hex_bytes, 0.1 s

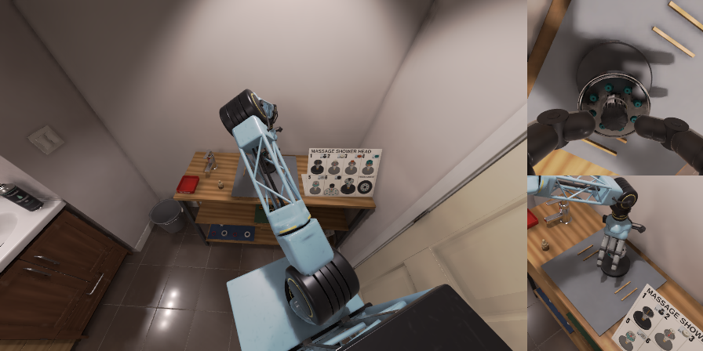R 25 746 907, 0 100 -1, 43 -1 -90, 36, tips 0 -31 158, 30 120 161, 0 29 160, -30 120 161. Camera 907, 0 73 68, 100 0 0

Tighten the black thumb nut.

7FE813782800800800C3380080080080080B7F4800800800800800800
